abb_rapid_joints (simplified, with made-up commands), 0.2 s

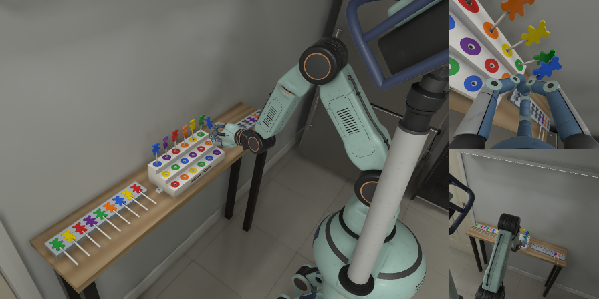R joints -6 30 129 15 -51 54, 580 10 126, 90 -11 -42, 11 -88 47, 1, tips 0 -7 146, -7 -1 133, -8 8 146. Torso joints 291. Base. Camera -58 828 908, 44 -63 -64, -77 -63 9
MoveAbsJ [-5.6,29.6,128.9,15.0,-50.8,54.2], v10, fine, tool0;
g_MoveTo 0.9;
Set_thumb [0.0,-7.1,145.9];
Set_index [-7.1,-1.2,133.4];
Set_middle [-8.2,7.6,145.9];
Set_torso [291.2];
Set_base [0.0,0.0,0.0];

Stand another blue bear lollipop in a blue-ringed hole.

MoveAbsJ [-12.7,36.8,128.2,16.3,-69.4,57.5], v400, fine, tool0;
g_MoveTo 0.0;
Set_thumb [0.0,4.3,139.4];
Set_index [-6.1,-3.6,133.8];
Set_middle [0.7,-1.2,139.7];
Set_base [0.0,0.1,0.0];
